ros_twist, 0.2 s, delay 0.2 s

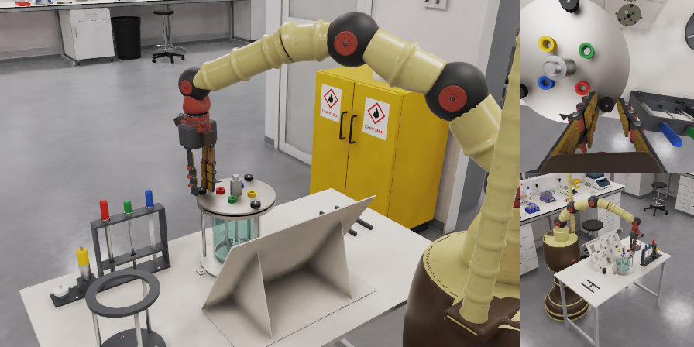R 690 360 236, -2 0 -100, -19 98 0, 33. Base. Camera -375 920 810, 74 -53 -41, -58 -82 1

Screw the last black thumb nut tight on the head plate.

twist: {linear: {x: 0.000, y: 0.000, z: 0.000}, angular: {x: 0.00, y: 0.00, z: 0.00}}
gripper: {position: 0.033}
cmd_vel: {linear: {x: 0.000, y: 0.000}, angular: {z: 0.00}}
